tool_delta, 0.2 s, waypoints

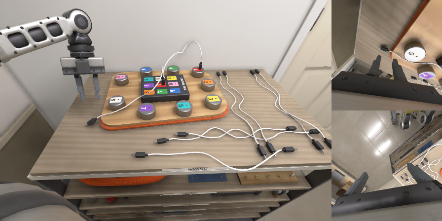R 475 131 22, 0 100 0, -90 0 44, 110. L -245 307 391, -1 93 -37, 94 13 31, 32. Base. Head 26 44. Camera 423, 0 69 73, 100 0 0

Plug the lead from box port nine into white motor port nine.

R501500500 L505489537512496562500 B500500500 E498500
